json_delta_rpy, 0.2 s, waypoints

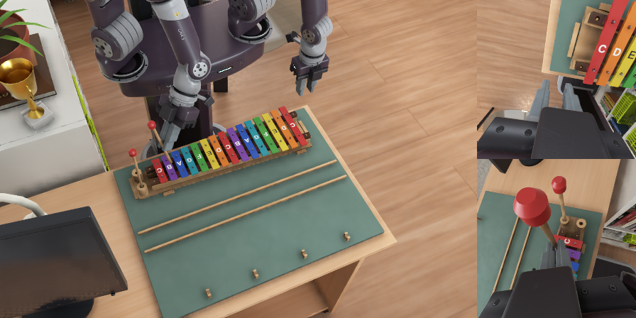R 321 -165 168, 30 -52 -80, -91 -42 -7, 6. L 252 281 117, -1 0 -100, 0 -100 0, 25. Base. Camera 1063 -299 1189, -51 23 -83, 40 92 1

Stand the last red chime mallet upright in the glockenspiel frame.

{"right": {"position": {"x": -29.2, "y": -41.8, "z": 0.0}, "rotation": {"roll": -7.7, "pitch": 0.1, "yaw": 0.0}, "grip": 0.00}, "left": {"rotation": {"roll": 0.2, "pitch": -0.4, "yaw": -0.3}}, "base": {"forward": 0.8, "left": 0.6, "turn_left": 0.0}}
